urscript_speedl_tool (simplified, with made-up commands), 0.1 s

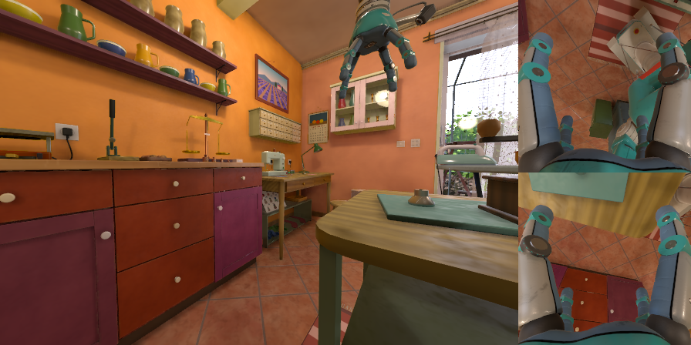R 235 -178 374, 0 100 0, -93 0 -36, 126, tips 0 -73 123, 72 0 123, 0 72 123, -72 0 123. L -195 -265 188, 0 100 0, 93 0 35, 126, tips 0 73 123, 73 0 123, 0 -73 123, -73 0 123. Base. Head -21 2. Camera 882, 0 4 100, 100 0 0

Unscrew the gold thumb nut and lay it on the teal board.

right: speedl(in_tool([0.000, 0.000, 0.000, 0.00, 0.00, 0.00]), a=5)
right: rq_move(0)
right: set_thumb([0.000, 0.000, 0.000])
right: set_index([0.000, 0.000, 0.000])
right: set_middle([0.000, 0.000, 0.000])
right: set_ring([0.000, 0.000, 0.000])
left: speedl(in_tool([0.000, 0.000, 0.000, 0.00, 0.00, 0.00]), a=5)
left: rq_move(0)
left: set_thumb([0.000, 0.000, 0.000])
left: set_index([0.000, 0.000, 0.000])
left: set_middle([0.000, 0.000, 0.000])
left: set_ring([0.000, 0.000, 0.000])
set_base([0.013, 0.025, -0.65])
set_head([0.00, 0.00])
